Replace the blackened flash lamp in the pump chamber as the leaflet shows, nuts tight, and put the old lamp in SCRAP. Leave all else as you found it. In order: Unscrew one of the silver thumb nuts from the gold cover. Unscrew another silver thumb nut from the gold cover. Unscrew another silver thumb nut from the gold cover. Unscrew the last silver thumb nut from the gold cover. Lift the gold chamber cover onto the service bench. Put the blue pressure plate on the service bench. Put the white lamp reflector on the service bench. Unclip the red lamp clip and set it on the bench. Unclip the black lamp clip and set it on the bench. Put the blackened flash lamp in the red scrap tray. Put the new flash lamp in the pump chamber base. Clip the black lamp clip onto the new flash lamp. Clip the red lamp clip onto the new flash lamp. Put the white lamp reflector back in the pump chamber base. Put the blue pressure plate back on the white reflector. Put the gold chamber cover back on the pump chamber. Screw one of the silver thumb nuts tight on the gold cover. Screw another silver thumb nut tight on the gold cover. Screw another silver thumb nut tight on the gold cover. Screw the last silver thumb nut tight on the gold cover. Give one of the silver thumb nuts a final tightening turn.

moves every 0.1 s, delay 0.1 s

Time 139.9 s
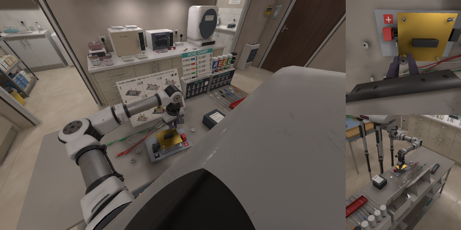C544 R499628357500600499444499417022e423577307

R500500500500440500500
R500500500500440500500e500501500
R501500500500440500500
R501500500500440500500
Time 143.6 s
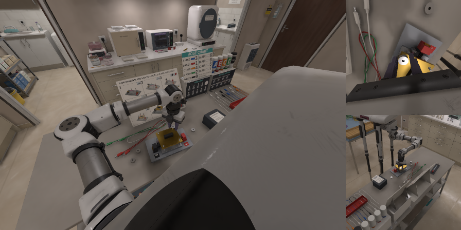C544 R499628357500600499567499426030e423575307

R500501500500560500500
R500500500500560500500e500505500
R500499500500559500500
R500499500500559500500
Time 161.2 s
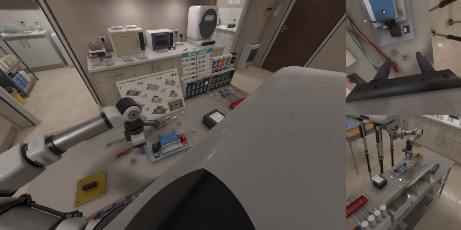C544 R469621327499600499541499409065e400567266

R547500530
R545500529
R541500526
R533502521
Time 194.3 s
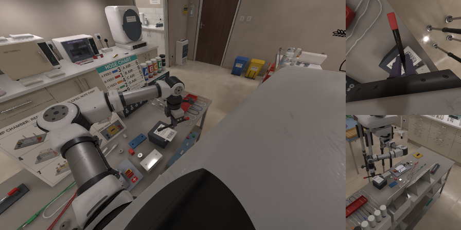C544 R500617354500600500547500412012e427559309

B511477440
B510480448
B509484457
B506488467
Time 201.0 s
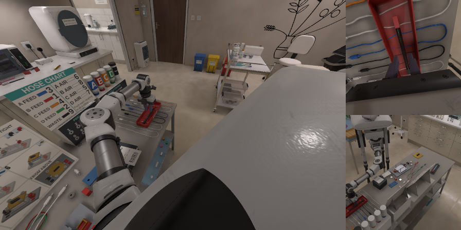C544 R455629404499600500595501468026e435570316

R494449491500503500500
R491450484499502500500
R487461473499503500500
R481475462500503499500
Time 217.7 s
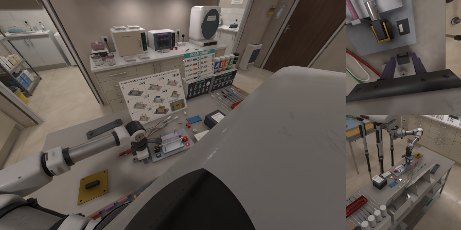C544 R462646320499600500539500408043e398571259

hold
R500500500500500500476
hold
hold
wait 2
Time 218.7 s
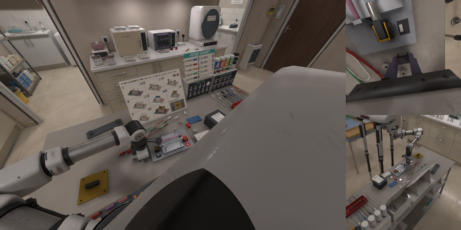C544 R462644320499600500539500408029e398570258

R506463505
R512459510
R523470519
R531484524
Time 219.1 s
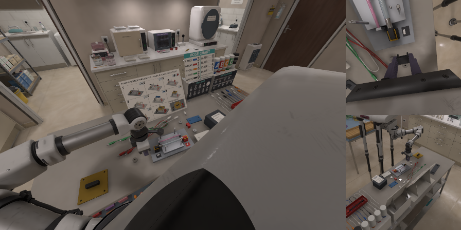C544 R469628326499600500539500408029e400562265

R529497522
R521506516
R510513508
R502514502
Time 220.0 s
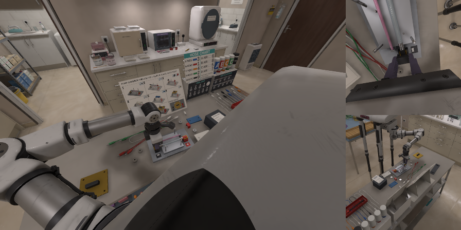C544 R476633332499600500539500408029e405563278

R500504500
R500505500
R500506500
R500506499
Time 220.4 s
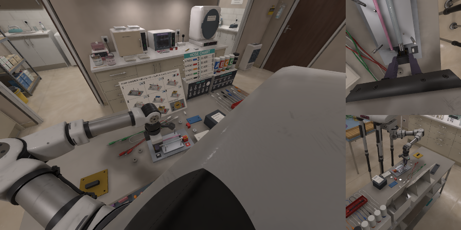C544 R476635332499600500539500408029e405564279

R500506500500499500500
R500505500
R500505500
R500506500
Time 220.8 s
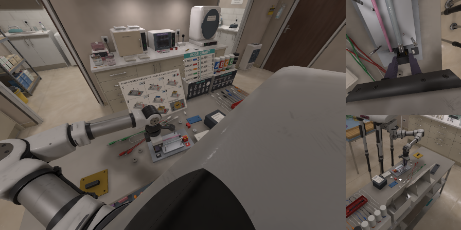C544 R476637332499600500540500408029e405566279

R500507500
R500509500
R500511500
R500513500
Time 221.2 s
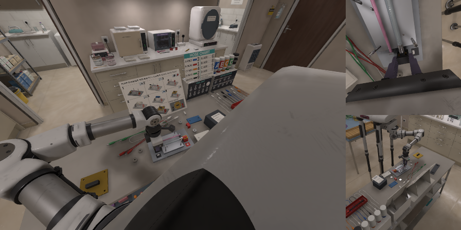C544 R476637332499600500540500408029e405566279

R500501500
hold
hold
hold
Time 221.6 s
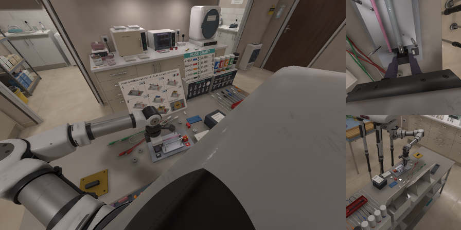C544 R477637332499600500540500408029e405566279

hold
hold
R500499500
R500497500
hold
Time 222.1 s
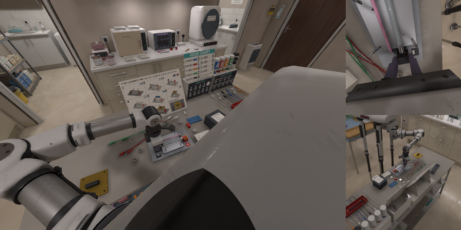C544 R477637331499600500540500408029e405565279

hold
R500500500
hold
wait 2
R500500500500500500514
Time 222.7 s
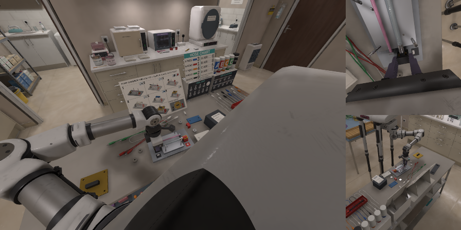C544 R477637332499600500540500408029e405565279

hold
hold
hold
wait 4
R500488500
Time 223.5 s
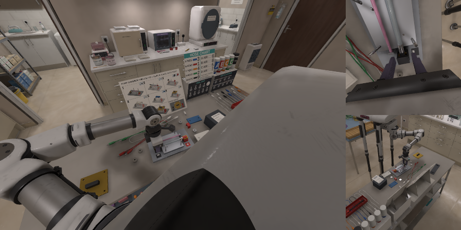C544 R477637332499600500540500408043e405565279

R501475501
R508467508
R517466516
R527474526
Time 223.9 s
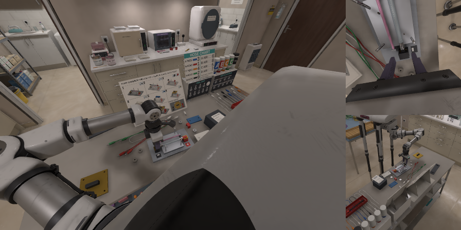C544 R479626334499600500540500408043e408559282

R533485532
R537494534
R538500534
R537503535
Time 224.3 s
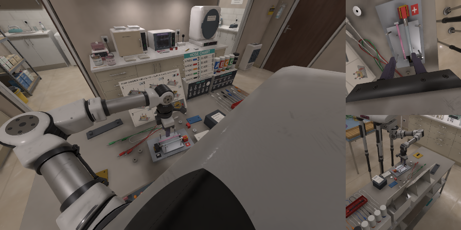C544 R494620347499600499540500408043e420557300

R537504536
R537506535
R537509534
R536514534
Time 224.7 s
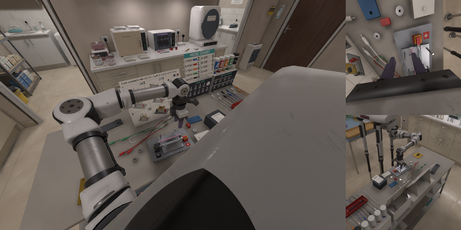C544 R510622363499600499540500408043e436559316

R534519532
R528526526
R520530519
R511525511
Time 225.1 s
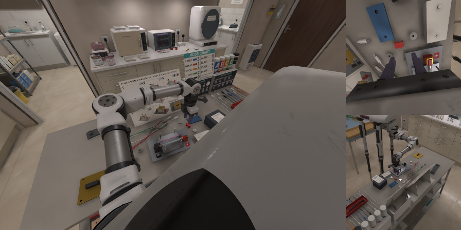C544 R523631375499600499540500408043e451566325

R504517505
hold
R499502500
hold
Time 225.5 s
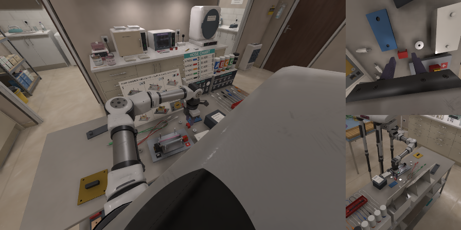C544 R525637377499600500540500408043e452568326

hold
R498508500499501500500
R497515500499502500500
R498518501
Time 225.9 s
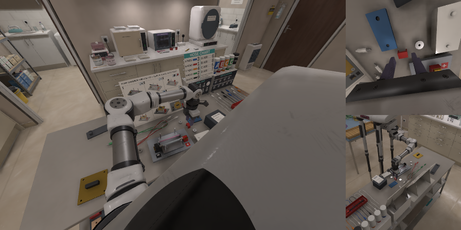C544 R525640377499600499538499408043e452570326

R499516501
R500513500
R500509499
R500505500
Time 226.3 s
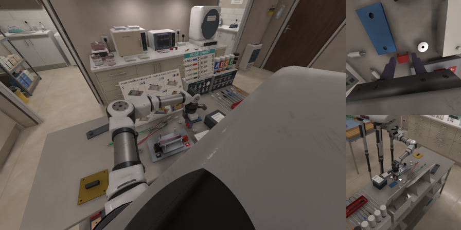C544 R524646377499600499538499407043e452573326

hold
R500500500
hold
R500500500500500500476
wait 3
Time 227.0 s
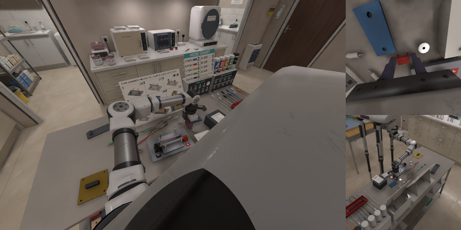C544 R524646377499600499538499407043e452573326

hold
hold
R500498500
R500489499
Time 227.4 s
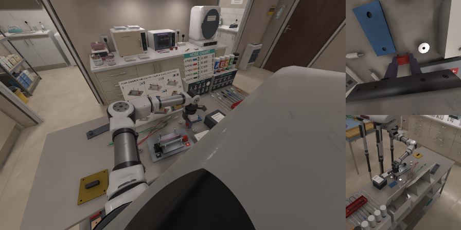C544 R524646377499600499538499408029e452573326

R499478498
R497467492
R494461483
R491467470500500500500
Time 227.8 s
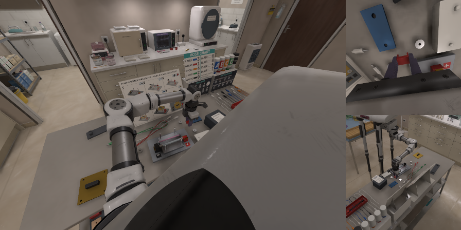C544 R523633373499600500538500407029e448566324

R488479460500499500500
R486491455e471493482
R487498456
R489503464
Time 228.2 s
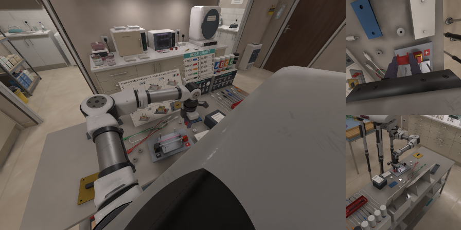C544 R518628357499600500539500408029e437561316

R492507474
R496512486
R499515495
R500511500
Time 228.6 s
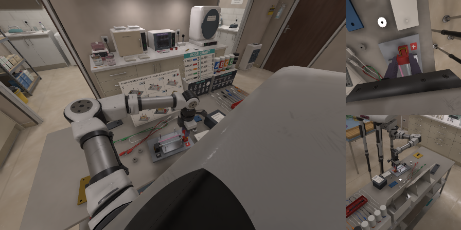C544 R515631348499600500539500408029e433562314

hold
R500500500
hold
hold
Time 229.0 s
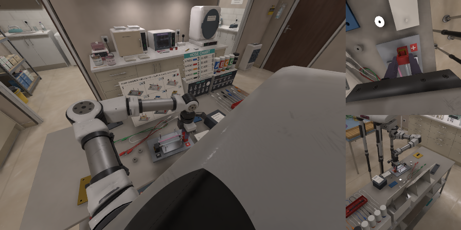C544 R515633348499600499539500408029e433563314

R500502500
R500505501
R500506501
R500506500
R500505499
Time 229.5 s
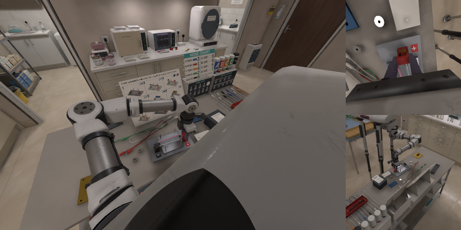C544 R515636348499600499539500408029e433564314

R501505500
R500506500
R500506500
R500506500
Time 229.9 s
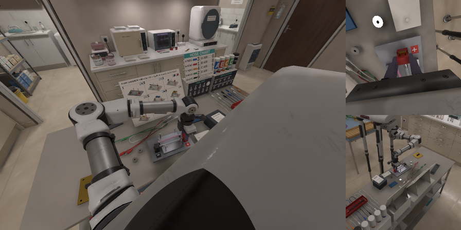C544 R516637348499600500539500408029e433565314

R500508500
R499510500
R499512499
R500501501
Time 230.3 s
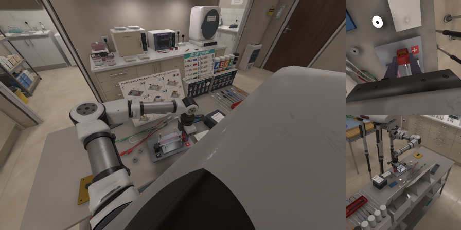C544 R516638349499600500539500408029e433565315

R499501500
hold
hold
hold
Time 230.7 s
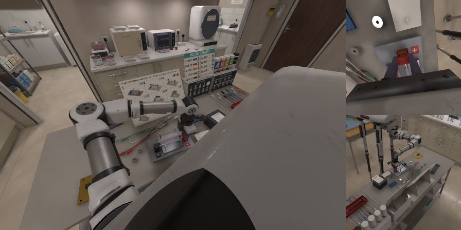C544 R516638348499600500539500408029e433565315

hold
R500499500
R500498500
R500497500
hold
hold
R500500500
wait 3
R500500500500500500540
R500500500500500500540
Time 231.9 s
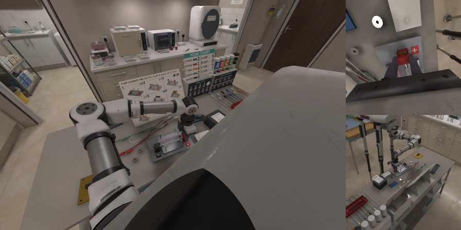C544 R516638348499600500539500408029e434565315

R500500500500500500540
R500500500500500500540
R500500500500500500535
hold
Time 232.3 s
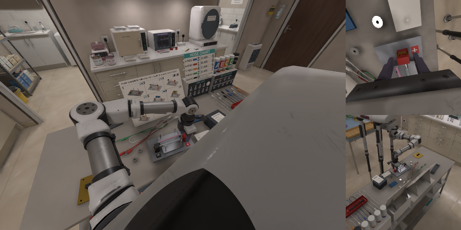C544 R516638348499600500539500408066e434565315

hold
hold
hold
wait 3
R500487500500500499500
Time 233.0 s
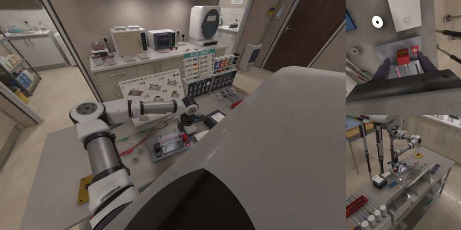C544 R516638348499600500539500408072e434565315

R503474500
R514470502
R528474504
R541485506
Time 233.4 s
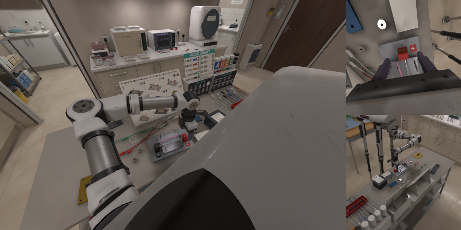C544 R522626349500600500539500408072e438559317

R549498507
R550510507
R544517506
R529520504
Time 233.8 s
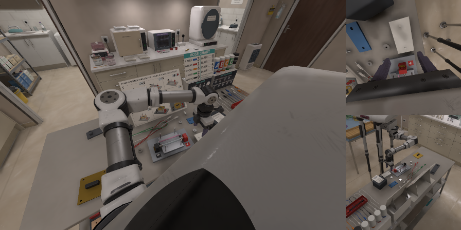C544 R542629352499600499539500408072e456561326

R514519502
R505512501
hold
hold
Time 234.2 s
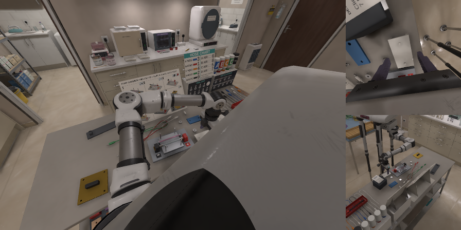C544 R546634353499600500539500408072e460564328

hold
R498509501
R497518501
R498522501
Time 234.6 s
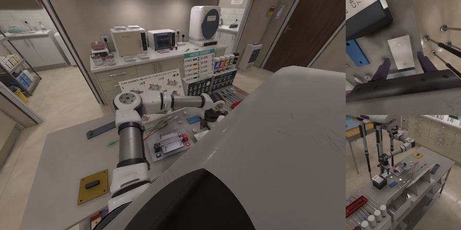C544 R545639353500600500539500408072e460566328

R499521501
R500517500
R500512499
R500506500
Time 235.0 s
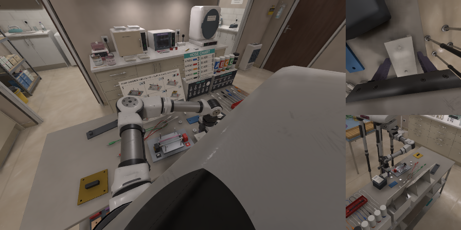C544 R545645353500600500539500408072e460570329

hold
hold
hold
R500500500500500500481
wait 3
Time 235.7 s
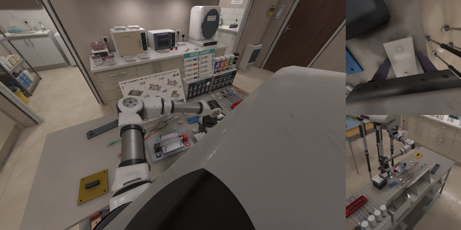C544 R545646353500600500539500408061e460570329

hold
hold
R500492500
R499480500
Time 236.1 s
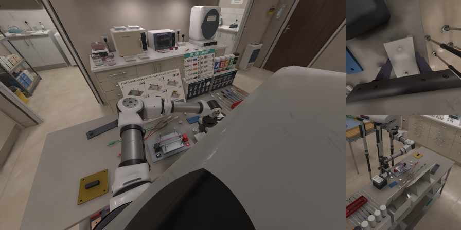C544 R545646353500600500539500408059e460569329

R495466499
R489454498
R480451496
R470457494
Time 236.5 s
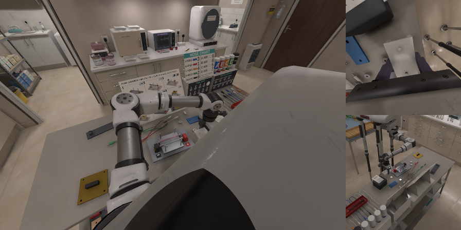C544 R542630352500600500539500408059e454560325

R459468492
R452480491
R448489490
R447496489
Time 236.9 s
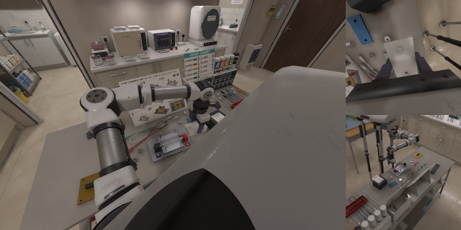C544 R521617348500600500539500408059e437555314

R447503489e458506468
R448510489
R456519491
R470527494
